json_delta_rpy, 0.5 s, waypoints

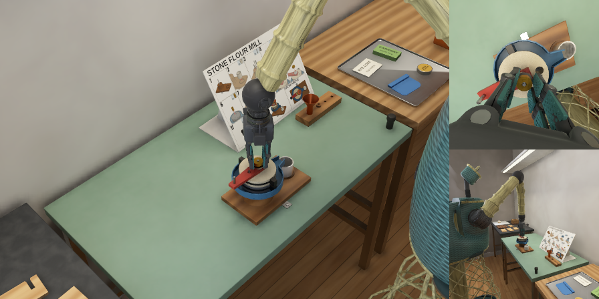R 631 -13 171, -1 0 -100, -84 -55 0, 26. Base. Camera 116 1023 1299, 38 -62 -69, -87 -49 -3

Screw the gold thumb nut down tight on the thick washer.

{"arm": {"position": {"x": 0.5, "y": -0.9, "z": 0.1}, "rotation": {"roll": -0.6, "pitch": 0.0, "yaw": 40.2}, "grip": 0.34}}
